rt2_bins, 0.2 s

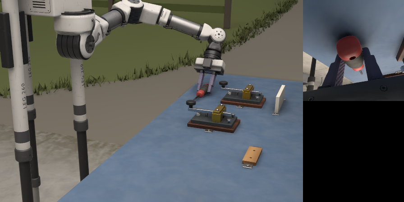R 540 405 870, 3 -55 -83, 100 5 0, 33. Base. Camera 1183 -1183 1375, -46 83 -31, 87 49 0

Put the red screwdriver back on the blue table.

0 128 128 128 128 128 128 145 128 128 128
